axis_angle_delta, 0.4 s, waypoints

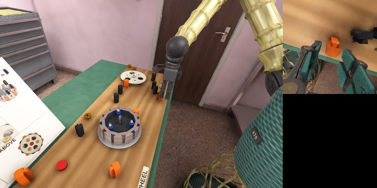R 528 -189 67, 0 0 -100, 4 -100 0, 44. Camera 518 389 463, 18 -78 -60, -95 -30 10

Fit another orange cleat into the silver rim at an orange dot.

position: 0.0 0.0 0.0; rotation: 0.02 0.24 -0.97 0.8; gripper: 0.6
